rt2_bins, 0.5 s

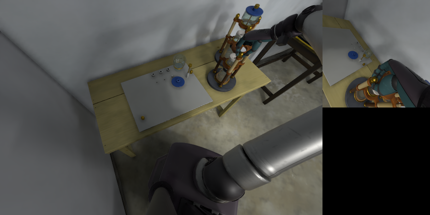R 631 -1 287, 2 4 -100, 34 94 5, 10, tips 12 35 124, 23 61 126, 6 57 124, -10 43 56, -22 42 50. Camera 1 175 750, 42 16 -89, 36 -93 0

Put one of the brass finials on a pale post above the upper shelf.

0 128 129 132 130 128 128 211 121 100 138 131 149 135 128 138 131 128 128 128 128 128 128
